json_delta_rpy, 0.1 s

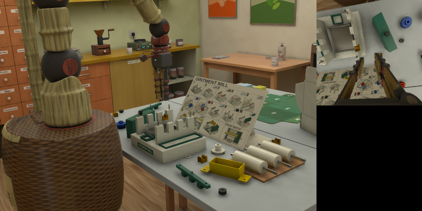R 460 104 889, 0 -1 -100, 1 100 -1, 34. Base. Camera -219 -1152 1254, 44 85 -28, 88 -47 -6

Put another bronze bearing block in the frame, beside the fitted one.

{"arm": {"position": {"x": 7.9, "y": 12.7, "z": -19.2}, "rotation": {"roll": -0.2, "pitch": 0.1, "yaw": -1.5}}}
